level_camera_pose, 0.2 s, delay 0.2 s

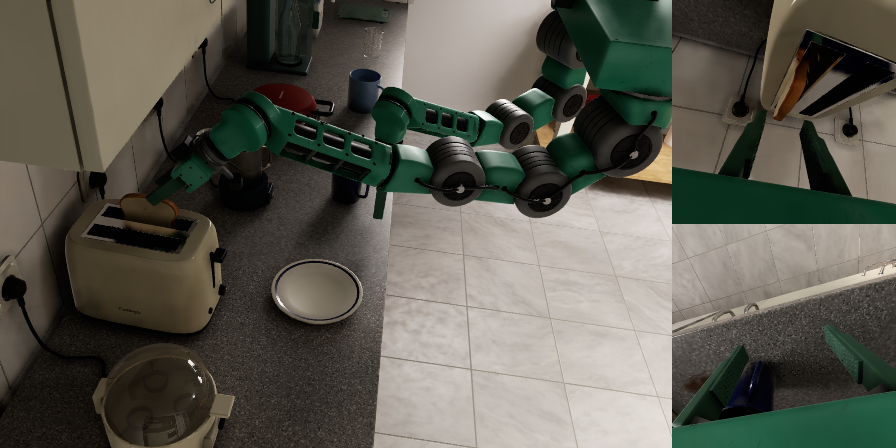R 178 868 1209, 0 100 0, -12 0 -99, 104. L -275 686 930, -73 69 3, -9 -5 -100, 44. Base. Camera 1841, 5 62 78, 100 -8 0
R544717552500600500488500401104 L431672482427569503491495400044 B500500500

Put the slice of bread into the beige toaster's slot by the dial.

R545717552 L446663482428569503491496400060
